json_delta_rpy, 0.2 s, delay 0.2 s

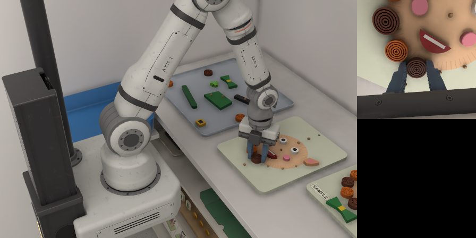R 449 -43 869, 0 0 -100, 60 -80 0, 32. Base. Camera -240 -937 1808, 35 73 -58, 89 -45 -3

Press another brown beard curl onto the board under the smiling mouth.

{"arm": {"position": {"x": 0.2, "y": 0.0, "z": 4.3}, "grip": 0.00}}
